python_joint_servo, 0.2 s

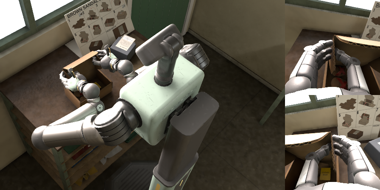R joints 37 34 -85 124 85 -64 94, 565 -117 1023, 91 2 -42, -1 -100 -6, 0, tips 0 -7 144, 23 7 147, 0 9 146, -23 10 146. L joints 51 31 -101 121 85 -69 107, 571 75 1024, 91 -8 -41, -5 -100 7, 0, tips 0 8 144, 23 -7 146, 0 -8 146, -23 -8 146. Torso joints 811. Base. Camera -338 644 2348, 35 -47 -81, -73 -68 8
right.servo_j([0.641, 0.589, -1.489, 2.169, 1.477, -1.115, 1.648])
right.gripper.move(0.000)
right.move_thumb(0.000, -0.007, 0.144)
right.move_index(0.023, 0.007, 0.147)
right.move_middle(0.000, 0.009, 0.146)
right.move_ring(-0.023, 0.010, 0.146)
left.servo_j([0.890, 0.548, -1.764, 2.115, 1.477, -1.203, 1.862])
left.gripper.move(0.000)
left.move_thumb(0.000, 0.008, 0.144)
left.move_index(0.023, -0.007, 0.146)
left.move_middle(0.000, -0.008, 0.146)
left.move_ring(-0.023, -0.008, 0.146)
torso.move(0.811)
base.move(0.000, 0.000, 0.000)

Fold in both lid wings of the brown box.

right.servo_j([0.560, 0.559, -1.402, 2.177, 1.464, -1.068, 1.641])
right.move_thumb(0.000, 0.004, 0.139)
right.move_index(0.023, -0.002, 0.143)
right.move_middle(0.000, -0.002, 0.142)
right.move_ring(-0.023, -0.003, 0.141)
left.servo_j([0.790, 0.543, -1.660, 2.120, 1.465, -1.142, 1.843])
left.move_thumb(0.000, -0.002, 0.139)
left.move_index(0.023, 0.000, 0.143)
left.move_middle(0.000, 0.002, 0.142)
left.move_ring(-0.023, 0.003, 0.141)
